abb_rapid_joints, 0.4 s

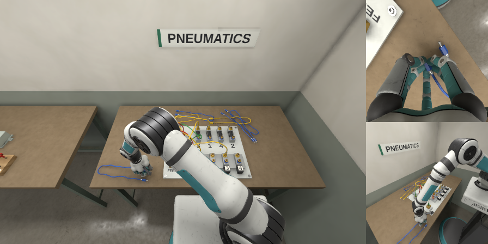R joints -54 57 94 -6 35 -23, 380 418 35, -1 -12 -99, 14 98 -12, 16, tips 0 -15 146, 12 -2 146, 11 13 146, -11 13 146, -12 -2 146. Torso joints 842. Base. Camera 19 191 933, 64 0 -77, 0 -100 0
MoveAbsJ [-54.0,56.7,93.8,-5.7,35.4,-23.3], vmax, fine, tool0;
g_MoveTo 16.1;
Set_thumb [0.0,-14.8,146.4];
Set_index [11.6,-2.4,146.0];
Set_middle [10.6,12.5,145.6];
Set_ring [-10.6,13.1,145.5];
Set_little [-11.5,-2.3,146.3];
Set_torso [841.6];
Set_base [0.0,0.0,0.0];

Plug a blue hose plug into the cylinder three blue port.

MoveAbsJ [-54.0,54.9,94.8,-5.5,36.4,-23.5], vmax, fine, tool0;
g_MoveTo 15.7;
Set_thumb [0.0,10.8,127.6];
Set_index [-21.8,4.7,118.5];
Set_middle [-13.1,-12.9,117.8];
Set_ring [13.0,-12.3,118.7];
Set_little [24.1,4.5,116.9];
